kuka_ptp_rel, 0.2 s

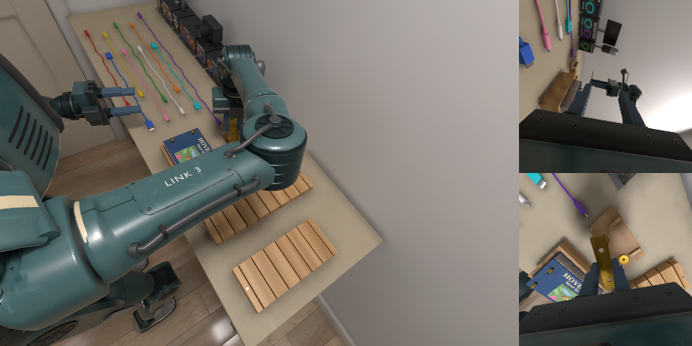R joints 86 9 -103 72 -89 76 6, 507 -10 104, 0 -1 -100, 84 -54 0, 23. L joints -23 67 -44 130 80 44 -136, 325 188 136, 89 -45 2, 0 5 100, 50. Torso joints 433. Base. Camera 180 -378 665, 43 31 -85, 74 -65 14

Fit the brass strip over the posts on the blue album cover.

R: PTP_REL {A1 1.24, A2 0.68, A3 -1.51, A4 4.65, A5 0.39, A6 -1.12, A7 11.70}
R: GRIP(0.0)
L: PTP_REL {A1 -0.05, A2 0.11, A3 0.06, A4 0.17, A5 0.14, A6 0.01, A7 -0.12}
